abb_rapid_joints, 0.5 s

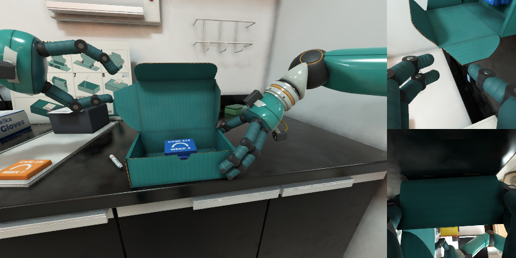R joints 62 52 -48 89 111 -65 -151, 486 -76 28, -9 73 -67, -99 -11 1, 111, tips 0 -67 147, 12 60 149, -12 63 148. L joints 39 66 -24 111 110 -34 -49, 522 144 163, 46 -84 -28, 3 33 -94, 40, tips 0 31 145, 12 -30 146, -12 -23 146. Torso joints 471. Base. Head -3 20. Camera 201 -5 182, 94 -5 -34, -6 -100 0
T_ROB_R: MoveAbsJ [61.7,52.3,-48.5,89.3,110.8,-65.4,-151.3], vmax, fine, tool0;
T_ROB_R: g_MoveTo 111.4;
T_ROB_R: Set_thumb [0.0,-66.6,147.0];
T_ROB_R: Set_index [11.5,60.3,148.8];
T_ROB_R: Set_middle [-11.5,63.5,148.4];
T_ROB_L: MoveAbsJ [39.2,66.1,-23.6,110.8,110.2,-33.7,-49.4], vmax, fine, tool0;
T_ROB_L: g_MoveTo 40.2;
T_ROB_L: Set_thumb [0.0,30.5,145.0];
T_ROB_L: Set_index [11.5,-30.2,146.1];
T_ROB_L: Set_middle [-11.5,-23.3,146.1];
Set_torso [470.7];
Set_base [0.0,0.0,0.0];
Set_head [-3.3,20.1];

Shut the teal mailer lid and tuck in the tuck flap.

T_ROB_R: MoveAbsJ [61.7,52.3,-48.5,89.5,110.5,-65.3,-151.4], vmax, fine, tool0;
T_ROB_R: g_MoveTo 96.9;
T_ROB_R: Set_thumb [0.0,-45.9,151.1];
T_ROB_R: Set_index [11.5,33.7,150.5];
T_ROB_R: Set_middle [-11.5,50.0,151.4];
T_ROB_L: MoveAbsJ [38.2,66.3,-22.3,110.6,111.6,-34.5,-50.8], vmax, fine, tool0;
T_ROB_L: g_MoveTo 38.9;
T_ROB_L: Set_thumb [0.0,29.4,145.3];
T_ROB_L: Set_index [11.5,-27.2,147.1];
T_ROB_L: Set_middle [-11.5,-26.0,146.2];
Set_base [0.1,0.0,0.0];
